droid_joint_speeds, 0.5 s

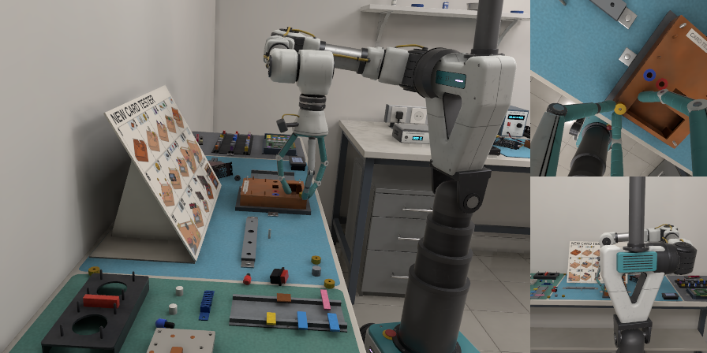R joints 102 24 -97 105 -85 84 -2, 433 28 46, 0 0 -100, -12 -99 0, 27, tips 0 -11 198, 33 20 198, -10 2 199. Torso joints 291. Base. Camera 739 961 398, -21 -93 -31, -98 20 6

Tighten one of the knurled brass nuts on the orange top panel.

[0.00, 0.00, 0.00, 0.00, -0.01, 0.00, -0.02, 0.86, 0.000, -0.016, 0.011, 0.028, 0.018, 0.006, -0.027, 0.007, 0.020, 0.000, 0.000, 0.000, 0.000]
